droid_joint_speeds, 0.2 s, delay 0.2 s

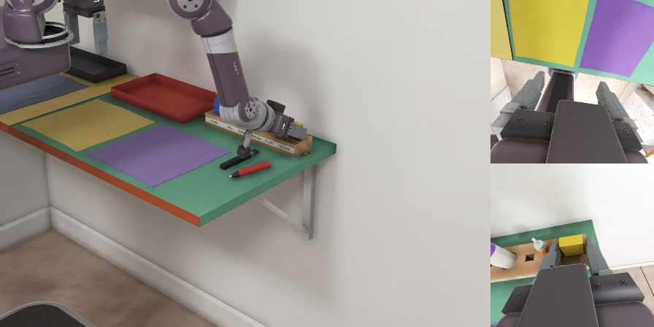R joints 38 73 33 60 -45 -49 12, 564 -437 57, 86 -1 -50, -1 -100 0, 47. L joints -45 19 18 119 0 24 45, 285 -37 253, 0 0 -100, 0 -100 0, 94. Torso joints 812. Base. Camera -727 -1430 767, 67 59 -44, 66 -75 0

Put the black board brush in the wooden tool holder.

[0.00, -0.49, 0.24, 0.42, 0.24, 0.17, -0.35, 0.50, 0.01, 0.00, 0.00, 0.00, 0.01, 0.00, -0.01, 0.00, 0.000, 0.000, 0.000, 0.00]
